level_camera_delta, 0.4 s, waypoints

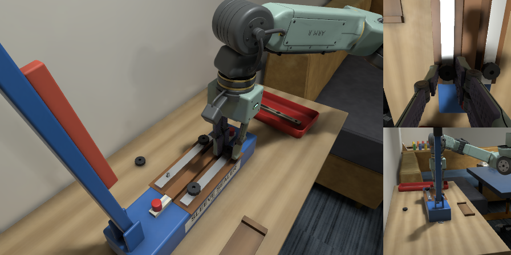R 72 366 382, 0 100 0, -78 0 62, 24. Base. Camera 461, -1 63 77, 100 2 0

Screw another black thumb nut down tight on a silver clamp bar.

R500501500500521500492 B500500500
